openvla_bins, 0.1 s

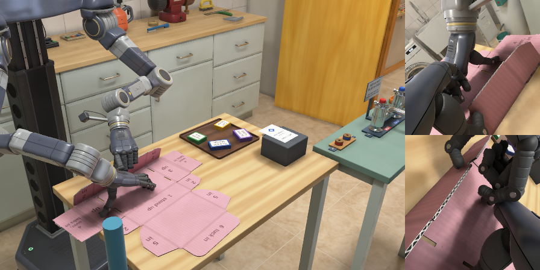R -224 201 1178, 7 90 44, 61 -39 69, 96, tips 15 -37 105, 21 130 107, 4 133 106, -13 131 105, -30 124 84. L -251 122 1216, 0 97 24, -34 -22 91, 24, tips 19 -19 107, 17 -72 107, 6 -44 75, -10 -40 66, -21 -39 59. Base. Camera 741, 1 -88 -48

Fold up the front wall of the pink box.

128 128 128 128 128 128 255 127 129 129 128 128 128 128 128 128 128 128 128 128 128 128 137 128 133 128 125 126 60 127 128 128 128 128 128 128 128 128 128 128 128 128 128 128 128 128 128
